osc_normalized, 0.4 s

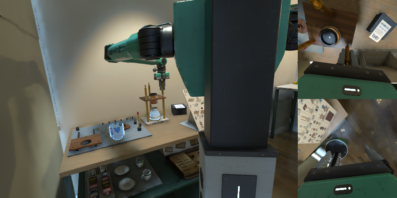R 480 -368 471, 0 0 -100, 0 -100 0, 110. L 608 260 268, 0 0 -100, 51 -86 0, 15. Base. Camera -578 164 461, 96 17 -22, 16 -98 -7

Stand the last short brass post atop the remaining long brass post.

[0.000, 0.000, 0.000, 0.000, 0.000, 0.000, -1.00, 0.001, -0.002, -0.088, 0.001, 0.005, 0.001, 1.00, 0.000, 0.000, 0.000]
